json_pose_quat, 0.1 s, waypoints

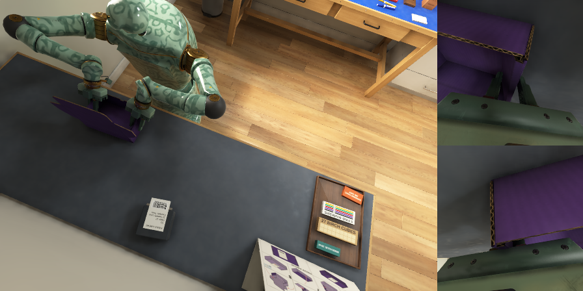R 515 -127 829, 59 4 -81, -5 100 2, 10. L 510 96 846, 49 -17 -86, 5 98 -17, 33. Base. Camera 848 530 1780, -39 -5 -92, -36 93 10
{"right": {"position": [0.515, -0.127, 0.829], "rotation": [0.309, -0.020, 0.951, 0.015], "gripper": 0.010}, "left": {"position": [0.510, 0.096, 0.846], "rotation": [0.254, 0.004, 0.963, -0.087], "gripper": 0.033}, "base": [0.000, 0.000, 0.000]}

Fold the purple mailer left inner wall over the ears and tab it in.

{"right": {"position": [0.517, -0.127, 0.820], "rotation": [0.327, -0.017, 0.945, 0.018], "gripper": 0.008}, "left": {"position": [0.519, 0.098, 0.836], "rotation": [0.320, -0.018, 0.947, 0.000], "gripper": 0.028}, "base": [0.000, 0.000, 0.001]}
